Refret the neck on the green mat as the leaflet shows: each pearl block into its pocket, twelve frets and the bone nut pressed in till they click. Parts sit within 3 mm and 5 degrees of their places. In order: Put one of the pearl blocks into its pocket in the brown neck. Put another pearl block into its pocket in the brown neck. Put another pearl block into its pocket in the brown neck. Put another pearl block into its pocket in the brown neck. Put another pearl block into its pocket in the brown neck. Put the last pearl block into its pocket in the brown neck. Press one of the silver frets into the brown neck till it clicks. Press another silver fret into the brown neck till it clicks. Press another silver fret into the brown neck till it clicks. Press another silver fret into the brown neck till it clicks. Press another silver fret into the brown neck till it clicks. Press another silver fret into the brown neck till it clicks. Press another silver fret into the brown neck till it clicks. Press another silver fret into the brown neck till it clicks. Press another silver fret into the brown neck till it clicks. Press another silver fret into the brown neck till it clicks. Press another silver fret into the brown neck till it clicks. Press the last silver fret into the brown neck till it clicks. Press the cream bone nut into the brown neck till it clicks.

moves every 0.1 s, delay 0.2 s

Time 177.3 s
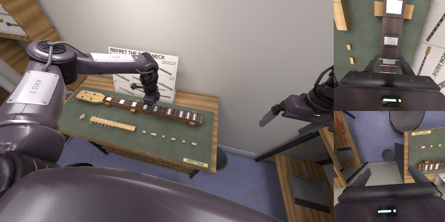C555 R594597298500600500404500527110e611503227 L479653362500600499526501597059e426551321 E516554

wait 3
L499503499
L499507499
L499507499
L499504499
L500502498
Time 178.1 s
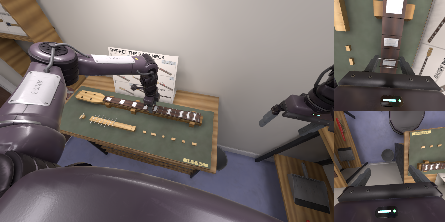C555 R594597298500600500404500527110e611503228 L479655362500600499526501597059e426552321 E516554

L501500498
L501500498
L499501499
L498501499
L499502499
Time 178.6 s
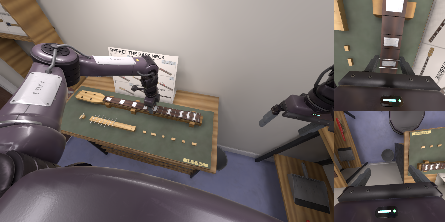C555 R594597298500600500404500527110e611503228 L479656362500600500526500597059e427553321 E516554

L499504499
L499505499
hold
hold
L499503498
L499500498500500500510
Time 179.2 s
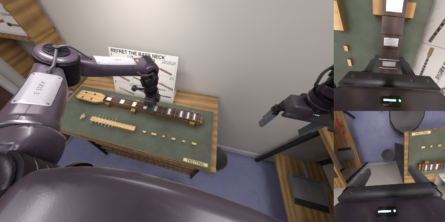C555 R594597298500600500404500527110e611503229 L479656363500600500526500597059e427553322 E516554

L499500498500500500509
hold
R499499498
hold
L499499499
